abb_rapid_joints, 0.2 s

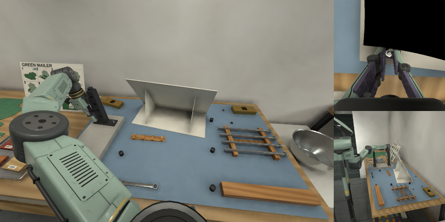R joints -63 105 112 45 55 91 -68, 731 418 69, -2 -18 -98, -100 0 2, 13. Torso joints 599. Base. Camera 240 3 557, 75 3 -66, 3 -100 0
MoveAbsJ [-63.0,105.1,111.7,44.8,55.0,91.3,-67.8], vmax, fine, tool0;
g_MoveTo 13.1;
Set_torso [599.2];
Set_base [0.0,0.0,0.0];

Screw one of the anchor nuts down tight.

MoveAbsJ [-62.6,103.8,108.9,43.5,57.7,92.8,-42.1], vmax, fine, tool0;
g_MoveTo 12.3;
Set_base [-0.1,0.1,0.0];
